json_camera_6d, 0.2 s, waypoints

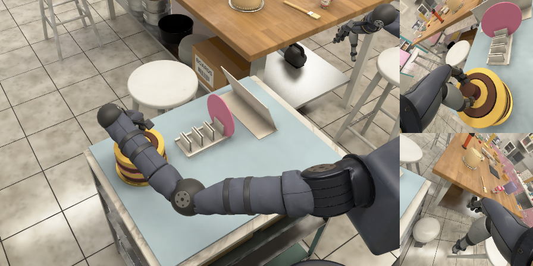R 531 -308 1456, 0 67 74, -31 -70 64, 96, tips 15 -12 123, 21 106 124, 4 106 125, -13 107 122, -28 104 102. L -204 14 1296, 0 67 74, -24 72 -65, 35, tips 15 -22 124, 23 -72 125, 6 -72 125, -10 -41 61, -21 -40 55. Base. Camera 1128, 0 -67 -74
{"right": {"position": [0.531, -0.308, 1.456], "rotation": [-0.950, 0.229, -0.211, -0.312, -0.702, 0.641], "gripper": 0.096, "thumb": [0.015, -0.012, 0.123], "index": [0.021, 0.106, 0.124], "middle": [0.004, 0.106, 0.125], "ring": [-0.013, 0.107, 0.122], "little": [-0.028, 0.104, 0.102]}, "left": {"position": [-0.204, 0.014, 1.296], "rotation": [0.971, 0.174, -0.161, -0.237, 0.719, -0.654], "gripper": 0.035, "thumb": [0.015, -0.022, 0.124], "index": [0.023, -0.072, 0.125], "middle": [0.006, -0.072, 0.125], "ring": [-0.010, -0.041, 0.061], "little": [-0.021, -0.040, 0.055]}, "base": [0.000, 0.000, 0.000]}

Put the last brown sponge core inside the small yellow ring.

{"right": {"position": [0.530, -0.308, 1.455], "rotation": [-0.950, 0.229, -0.212, -0.312, -0.701, 0.641], "gripper": 0.096, "thumb": [0.015, -0.012, 0.123], "index": [0.021, 0.106, 0.124], "middle": [0.004, 0.106, 0.125], "ring": [-0.013, 0.107, 0.122], "little": [-0.028, 0.104, 0.102]}, "left": {"position": [-0.204, 0.015, 1.298], "rotation": [0.972, 0.196, -0.130, -0.232, 0.717, -0.657], "gripper": 0.021, "thumb": [0.015, -0.025, 0.124], "index": [0.024, -0.071, 0.125], "middle": [0.006, -0.072, 0.125], "ring": [-0.010, -0.041, 0.061], "little": [-0.021, -0.040, 0.055]}, "base": [0.000, 0.000, 0.000]}
